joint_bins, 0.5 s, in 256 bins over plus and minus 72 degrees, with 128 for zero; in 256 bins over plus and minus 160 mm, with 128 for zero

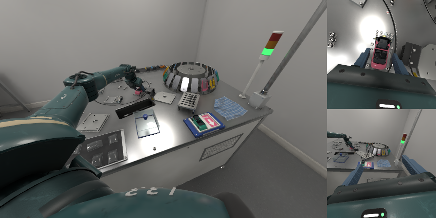R joints 10 38 57 133 -75 86 -35, 339 -335 325, 76 65 -7, 62 -68 39, 110. L joints 82 50 -90 38 -85 52 -6, 650 551 28, 49 7 -87, 12 -99 -1, 62. Torso joints 376. Base. Head 29 40. Camera 104 41 444, 67 37 -64, 48 -88 0

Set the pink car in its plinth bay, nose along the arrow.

128 128 128 128 128 128 128 255 128 128 128 128 128 128 128 76 128 128 128 128 128 128
